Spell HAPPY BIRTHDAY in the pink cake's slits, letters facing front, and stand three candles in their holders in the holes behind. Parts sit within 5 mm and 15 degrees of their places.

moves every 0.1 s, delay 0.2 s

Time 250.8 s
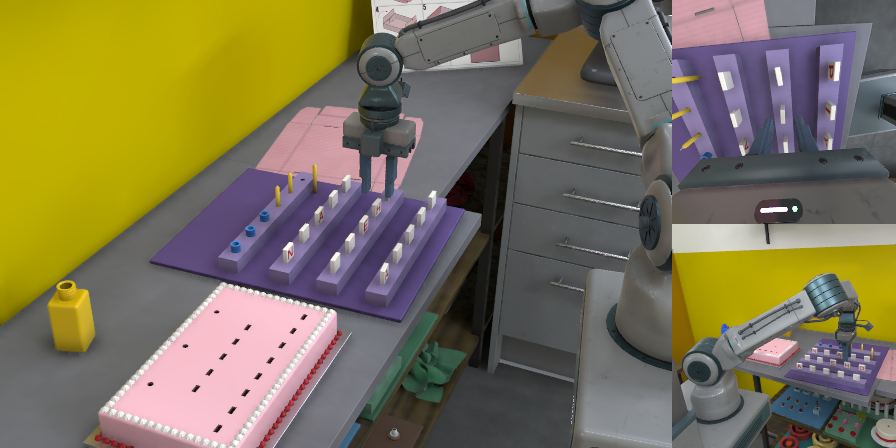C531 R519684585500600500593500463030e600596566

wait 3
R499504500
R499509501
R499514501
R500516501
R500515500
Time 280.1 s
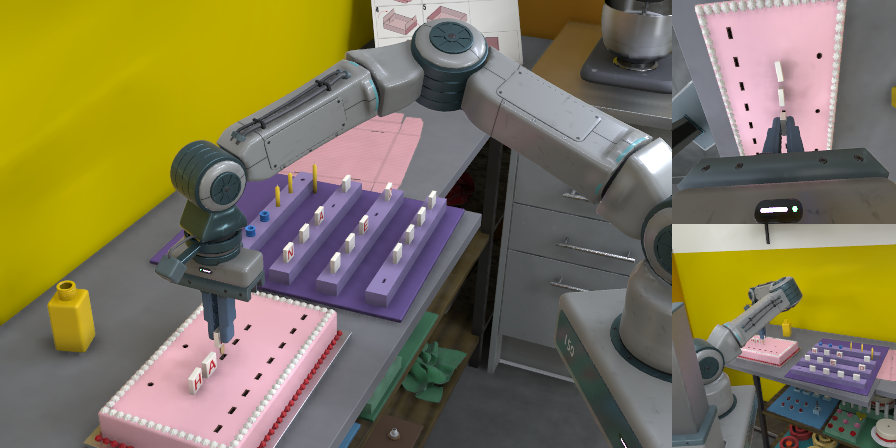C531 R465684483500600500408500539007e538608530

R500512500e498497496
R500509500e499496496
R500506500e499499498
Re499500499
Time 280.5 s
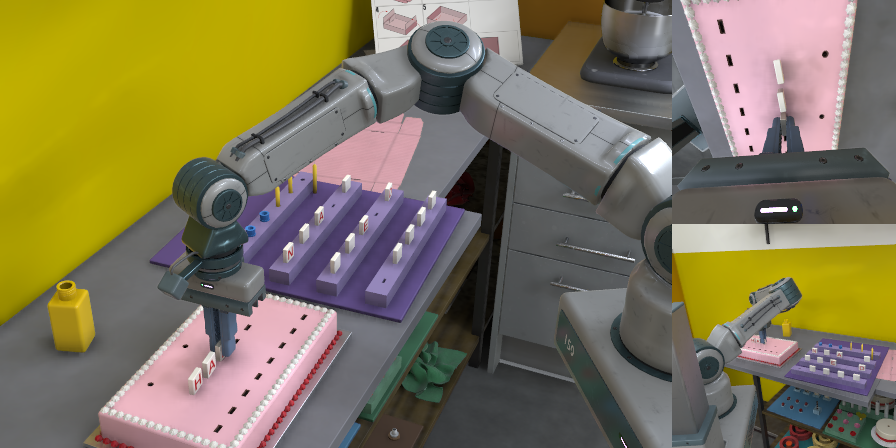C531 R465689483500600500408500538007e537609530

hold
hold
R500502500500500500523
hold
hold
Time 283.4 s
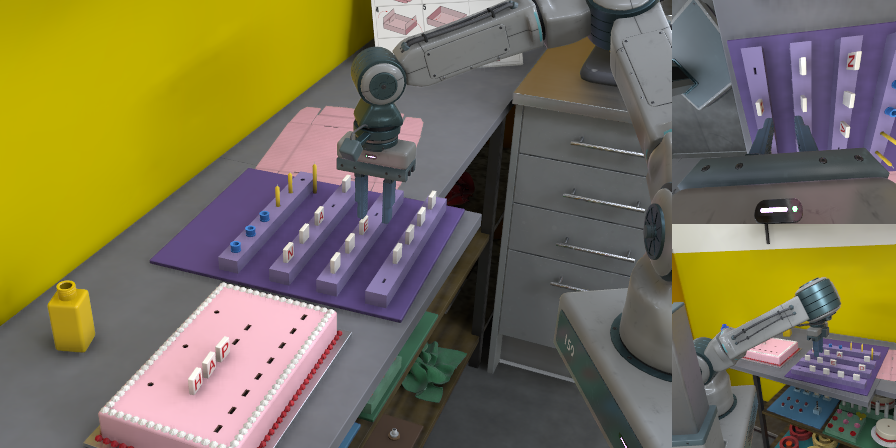C531 R516680556500600500408500538030e602598561

R534502547
R533503546
R530504541
R525505534
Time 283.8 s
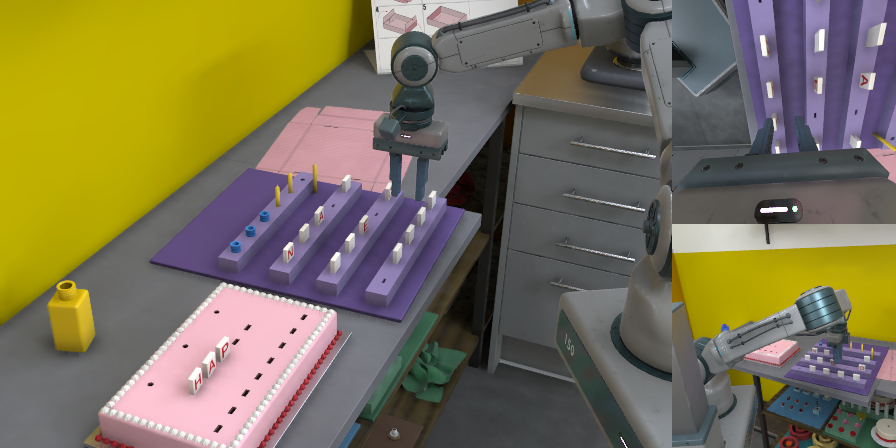C531 R532681578500600500407500537030e615600562

R517506524
R511506516
R506505508
R503504503
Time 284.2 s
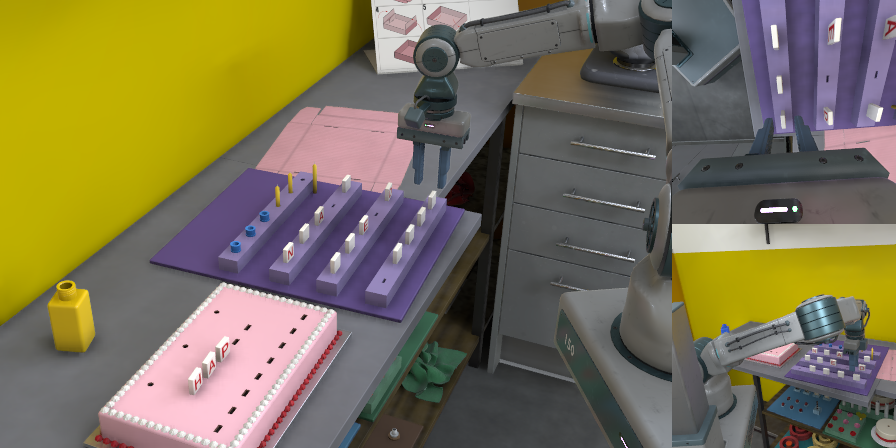C531 R541683591500600500407500537030e623603562

hold
hold
hold
hold
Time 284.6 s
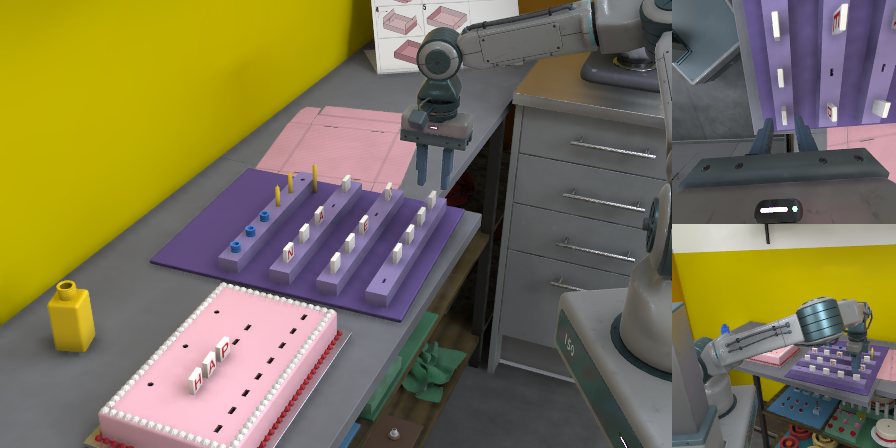C531 R543684592500600500407500537030e623605563

hold
R500504501
R500509501
R500513501
R500515500
R500514500
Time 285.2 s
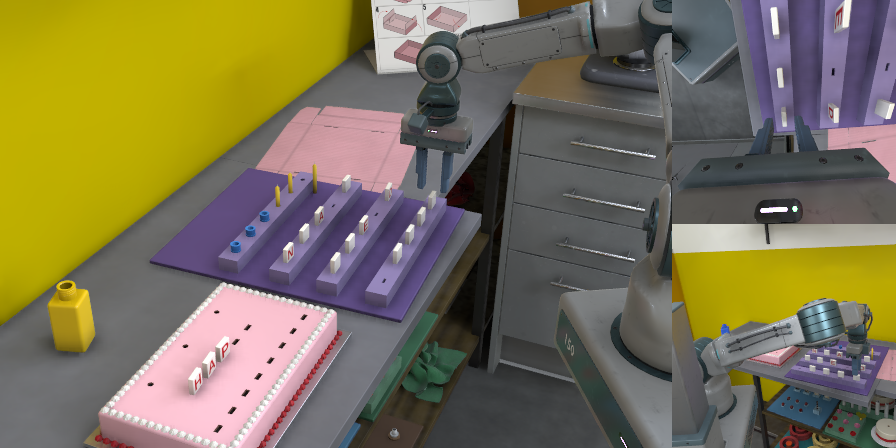C531 R543687592500600500407500537030e623605563

R500511500e496501501
R500506500e495495499
R500503500e495493498
R500501500e497496499
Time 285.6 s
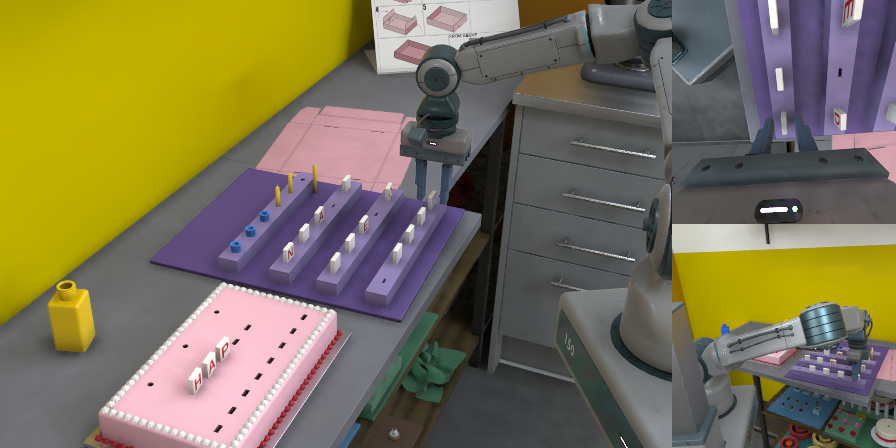C531 R543692593500600500407500537030e623608564

Re498499500
hold
hold
R500500500500500500477
hold
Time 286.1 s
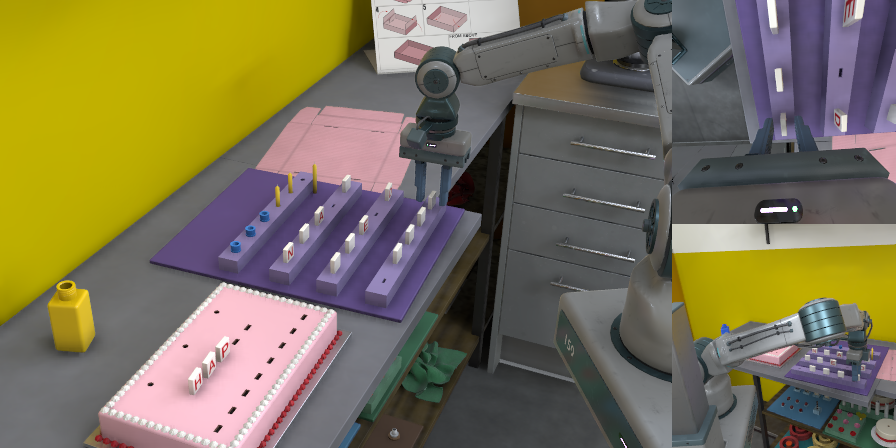C531 R542692593500600500407500537030e621606563

hold
R500500500500500500497
R500497500
R500493500
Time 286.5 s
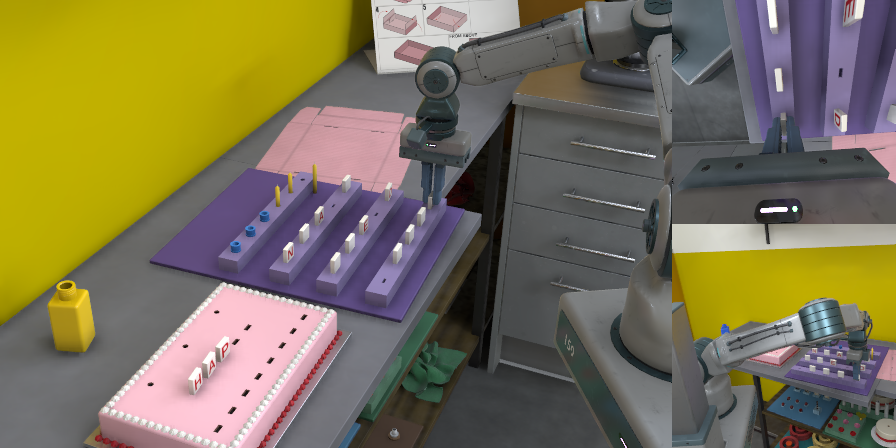C531 R542692593500600500407500537007e621606563

R500483499
R500472499500501500500
R494463492500509500500
R485460480500521500500
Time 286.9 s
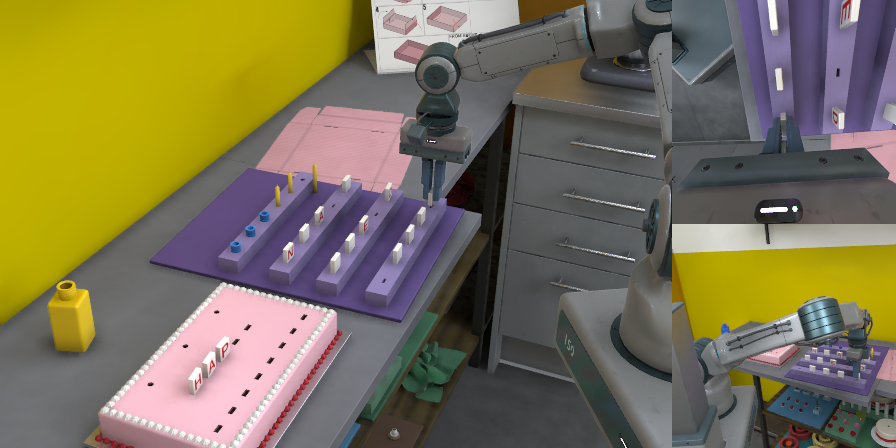C531 R542689593500600500407500537007e622604563

R476466468500530500500
R470477460500535499500
R468488457499537500500
R467495456499538500500
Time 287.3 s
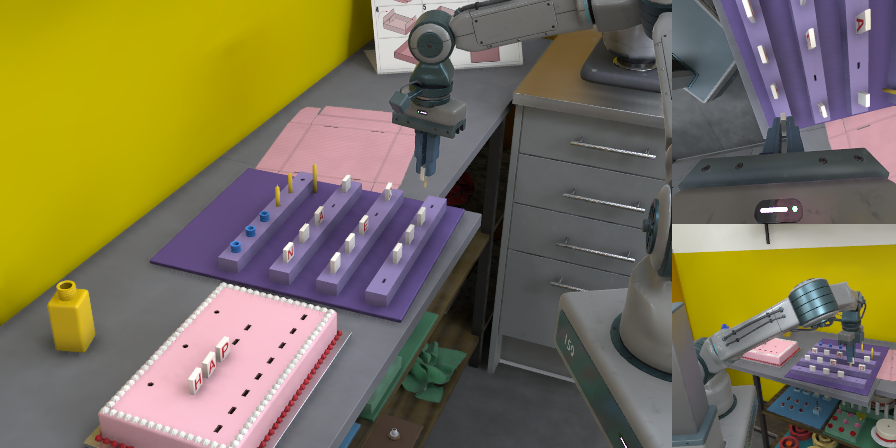C531 R537674585500600501420499559007e619593558

R469498458500539500500
R469499459500539500500
R471499460500539500500
R472498462500538500500
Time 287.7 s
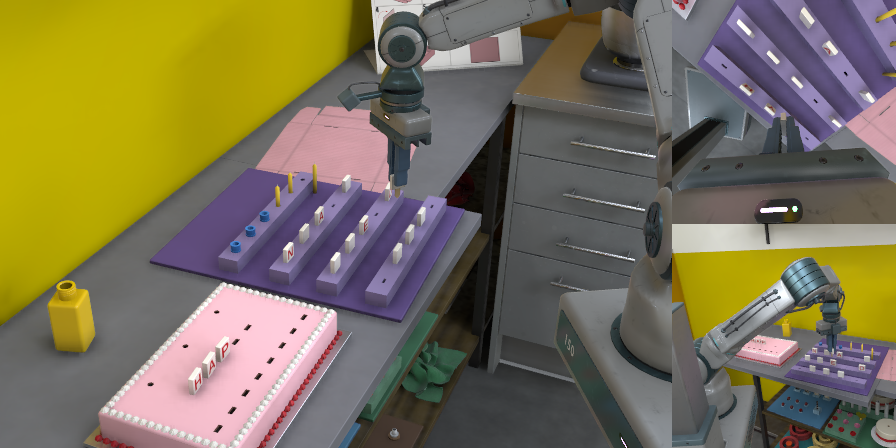C531 R524671568500600500461500592007e606584553

R472498462500538500500
R472499462500539500500
R472499462500539500500
R471498462500538501500
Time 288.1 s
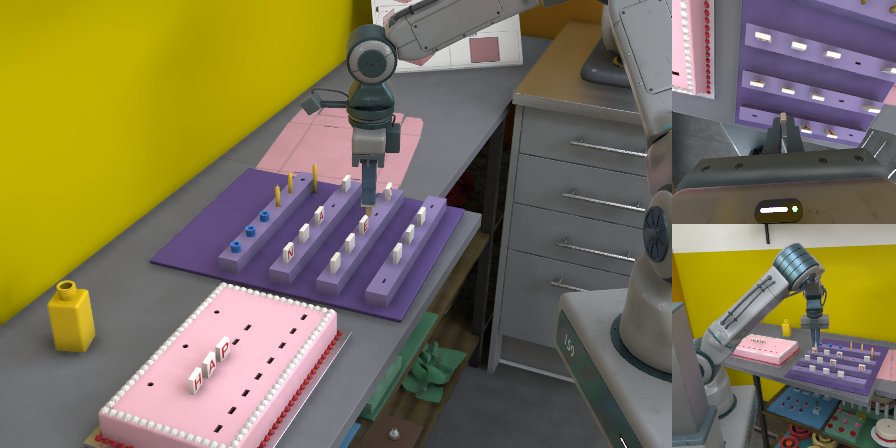C531 R512671551500600500514500599007e593577546

R472498462500538501500
R472499462500539500500
R471499462500539500500e467492473
R470499461500538500500e468495474
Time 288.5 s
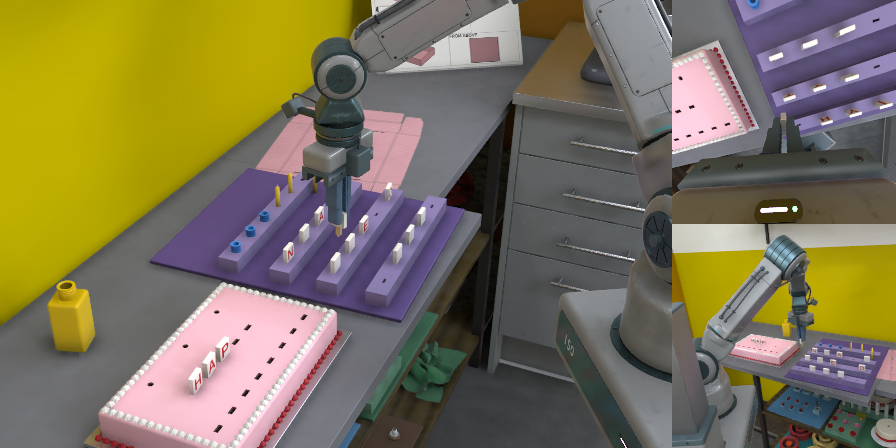C531 R501670536500600500564500577007e580572538

R470498459500538500500e470502481
R469499458500538500500e470506484
R467499457500538501500e470509485
R466499455500538501500e469512485
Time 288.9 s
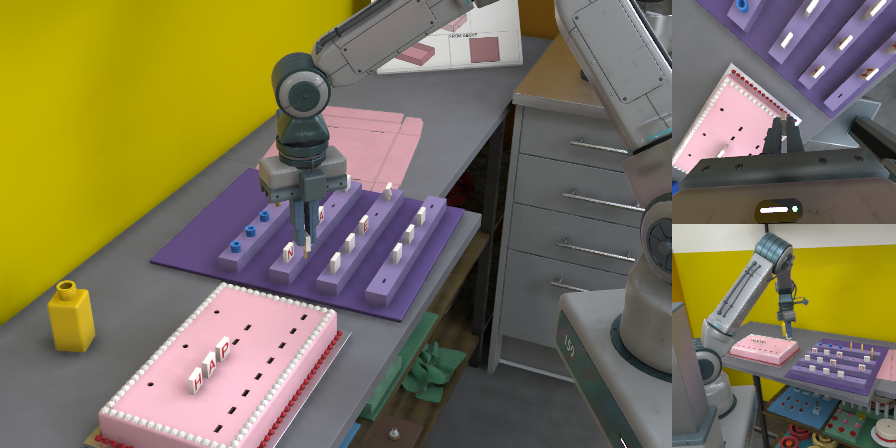C531 R489670519500600500595500533007e567571528

R469500457500535500500e469515486
R472501462500529500500e472516489
R478503471500520501500e478515492
R485506480500512501500e484511493
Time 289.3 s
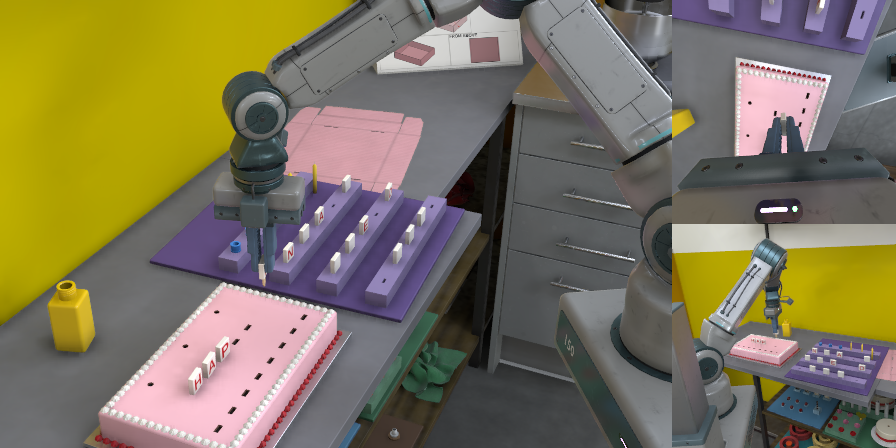C531 R476670501500600500598500481007e554576522

R491506489e489507495
R496504495
R499502499500500500500
hold
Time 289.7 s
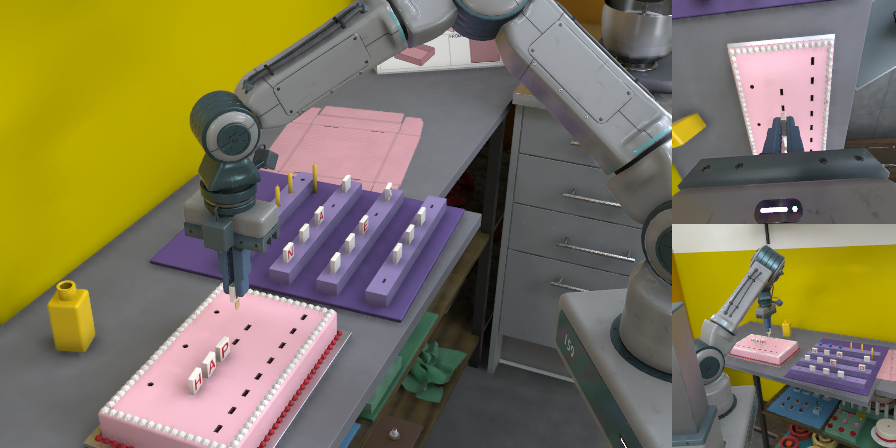C531 R469671492500600500592500462007e547580519

hold
hold
R499510499
R498520497
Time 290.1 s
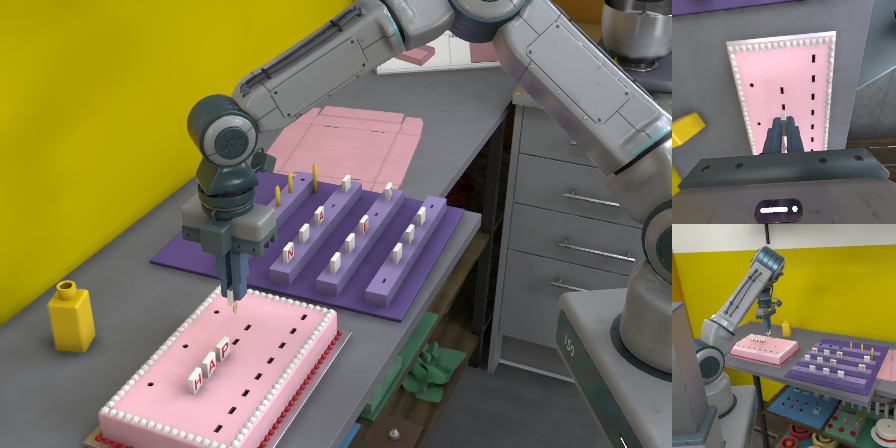C531 R469672492500600500592500461007e546581518

R498526497e491516505
R499523499e493518510
R500519500e494515509
R500516500
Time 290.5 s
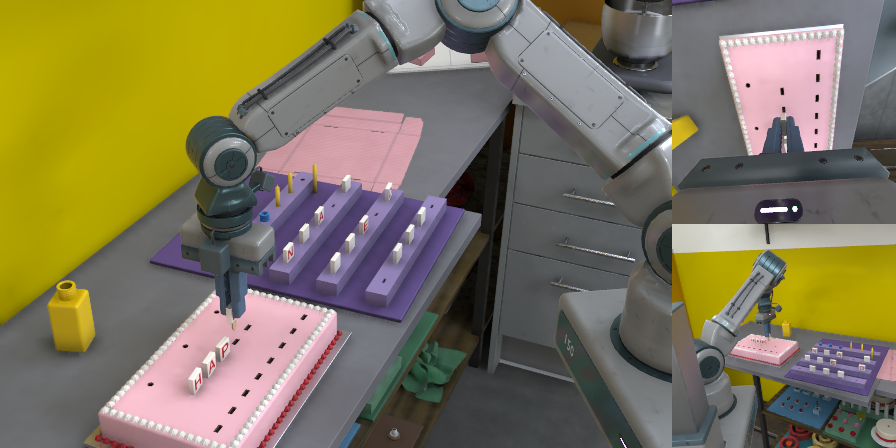C531 R468680491500600500592500461007e544584519

R500514499
R501514500
R500515499
R500512499
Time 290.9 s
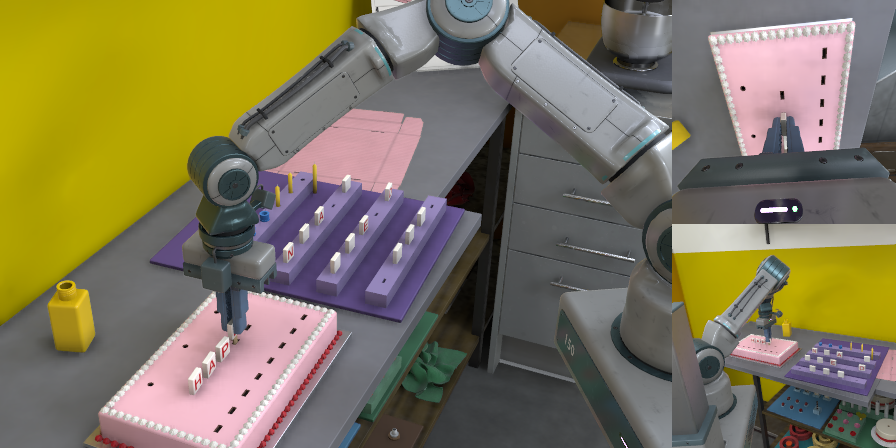C531 R468686491500600500592500461007e542589522

R500506499
R500504500500500500504
hold
hold
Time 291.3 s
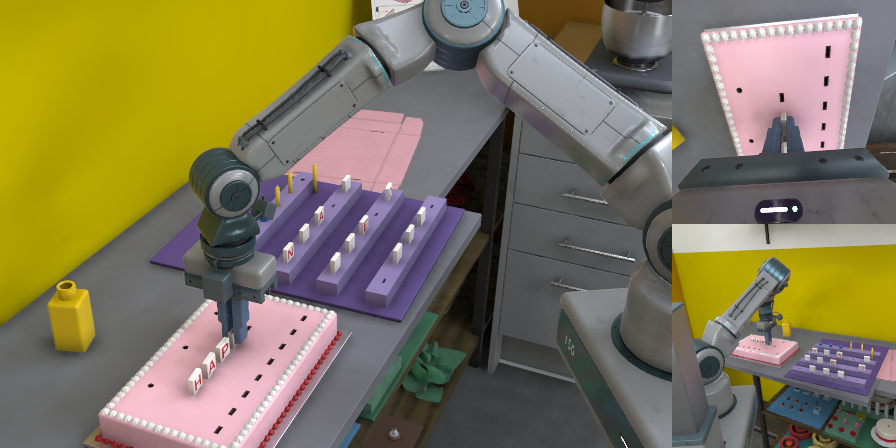C531 R468689491500600500592500461007e540591522

hold
hold
R500502499500500500523
hold
hold
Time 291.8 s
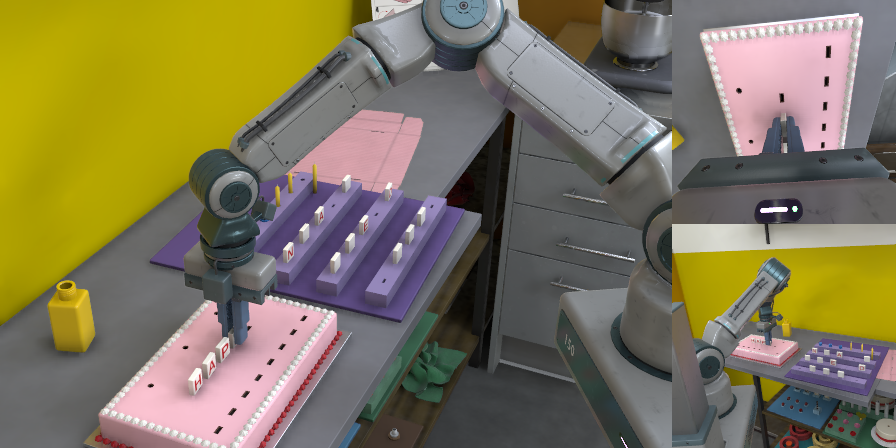C531 R468690491500600500592500461021e540591522

hold
R500497501
R500493501
R500485501
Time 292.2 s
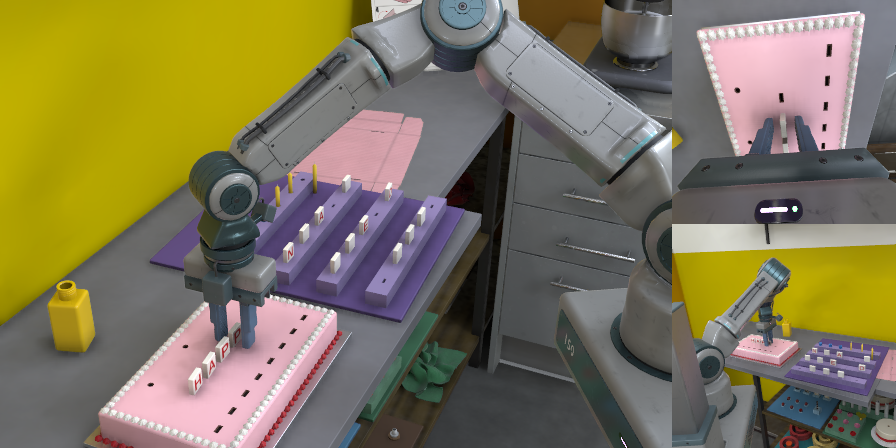C531 R468690491500600500592500461030e540591522

R501475502
R507473511
R517480527
R524489541
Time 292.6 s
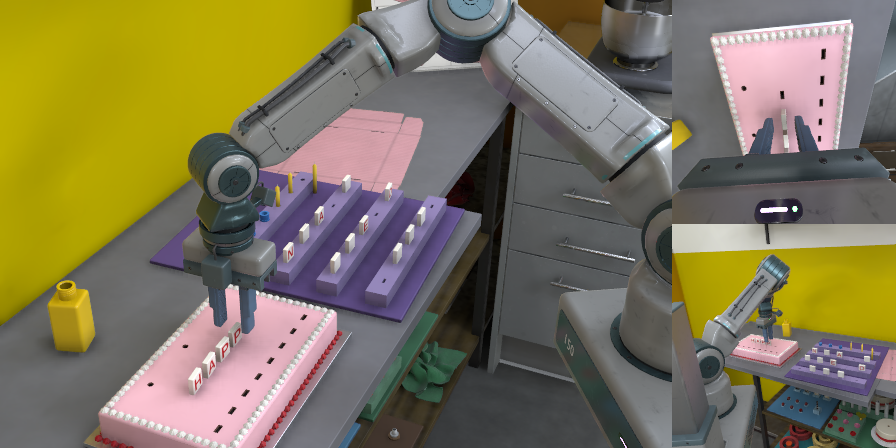C531 R468682491500600500592500461030e542588522

R527495546
R528500545
R527502545
R527503545
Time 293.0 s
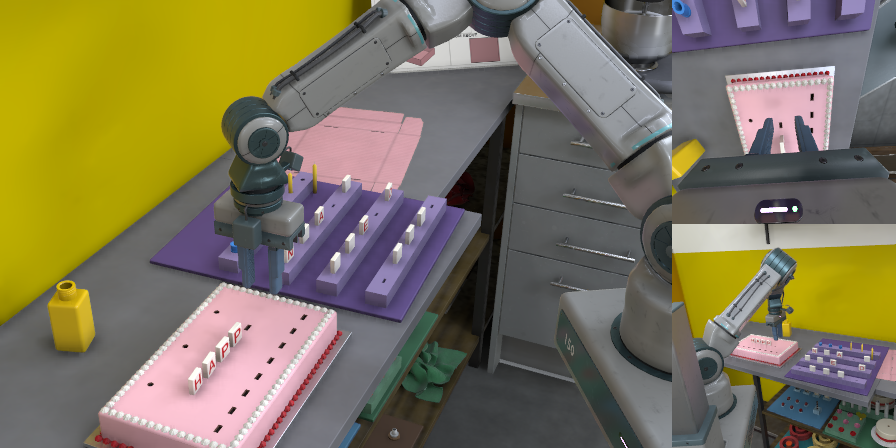C531 R478678508500600500592500461030e553582529

R527503546500499500500
R528503545
R527502545
R527502545
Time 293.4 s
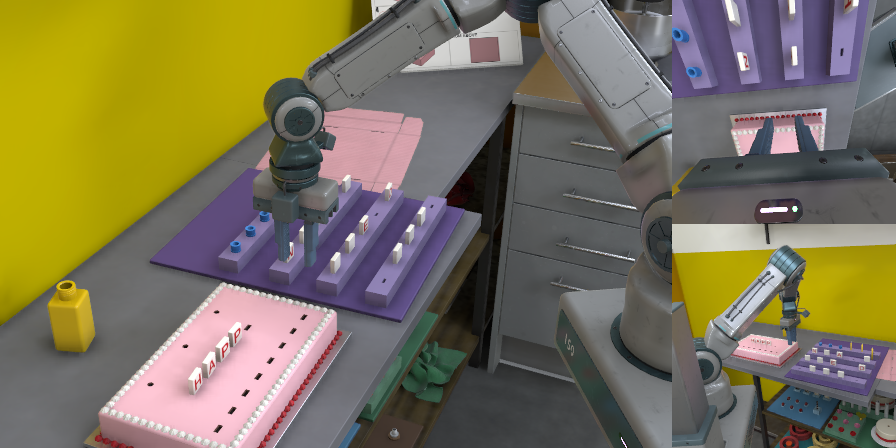C531 R489680527499600500593501462030e565580537

R527503546
R526505543500500499500
R522506536
R517506527
